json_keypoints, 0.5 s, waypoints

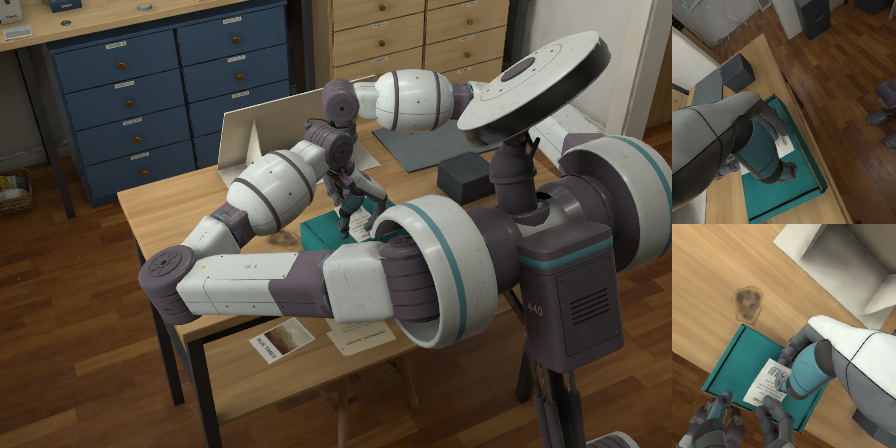R 645 41 971, -67 -4 -74, 74 5 -67, 15, tips 21 40 153, 30 76 155, 6 76 155. L 553 61 959, -1 23 -97, -8 97 23, 54, tips 21 -22 153, 30 -95 155, 6 -96 155. Base. Camera -710 718 2101, 71 -34 -62, -45 -89 -2
{"right": {"points": [725.4, 46.3, 1059.6, 631.8, 40.6, 982.7, 658.0, 42.3, 958.8], "thumb": [21.3, 40.0, 152.8], "index": [29.9, 76.0, 154.8], "middle": [6.2, 75.7, 155.2]}, "left": {"points": [554.1, 33.5, 1075.7, 549.6, 96.6, 967.3, 555.5, 25.2, 950.4], "thumb": [21.5, -21.5, 153.2], "index": [29.9, -94.7, 155.1], "middle": [5.6, -96.4, 154.8]}, "base": [0.0, 0.0, 0.000]}

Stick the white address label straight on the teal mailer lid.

{"right": {"points": [788.3, 50.1, 1047.1, 695.0, 44.3, 969.9, 721.0, 46.0, 946.3], "thumb": [21.3, 40.2, 152.8], "index": [29.9, 76.8, 154.7], "middle": [5.6, 76.4, 154.6]}, "left": {"points": [554.3, 33.1, 1070.8, 549.4, 98.2, 963.3, 555.3, 25.2, 945.2], "thumb": [21.6, -21.4, 153.2], "index": [30.1, -97.7, 155.3], "middle": [5.7, -96.7, 155.8]}, "base": [0.1, 0.0, 0.000]}
